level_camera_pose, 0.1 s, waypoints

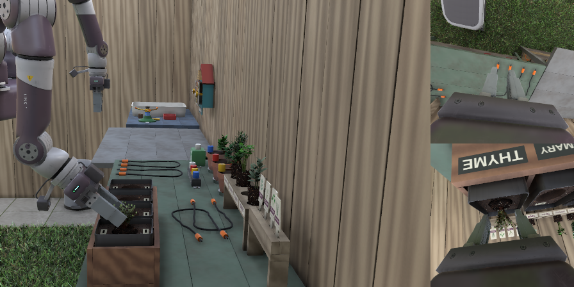R -194 349 976, 75 65 13, -18 1 98, 55. L -440 231 1812, 0 100 0, -14 0 99, 24. Base. Camera 495, 1 19 98, 100 -4 0
R451587494575565513482501598055 L390558703500600500486500599024 B500500500

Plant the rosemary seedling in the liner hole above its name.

R449580494575565513482501598060
